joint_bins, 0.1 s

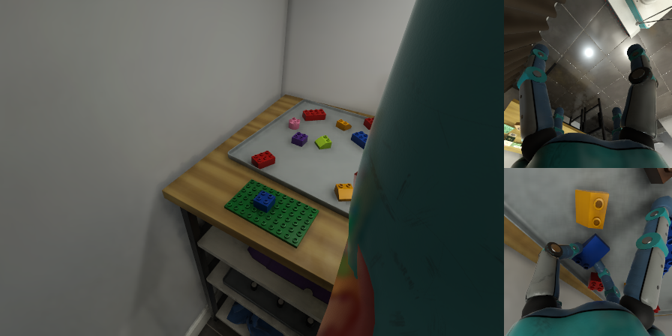R joints -32 54 24 70 61 -66 -46, 90 -760 23, 2 -12 -99, 99 11 0, 26, tips 0 -19 123, 93 0 111, 0 20 123, -93 0 111. L joints -55 49 40 137 -113 93 -87, 99 518 185, 0 0 -100, 0 -100 0, 126, tips 0 73 123, 73 0 123, 0 -73 123, -73 0 123. Torso joints 589. Base. Head -58 40. Camera 120 -72 373, 41 -65 -64, -85 -53 0

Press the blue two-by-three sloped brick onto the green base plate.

124 130 132 134 130 125 130 21 128 128 128 127 128 128 128 127 128 129 128 128 128 128 128 128 128 128 128 255 128 128 128 128 128 128 128 128 128 128 128 128 128 128 128 128 128 128
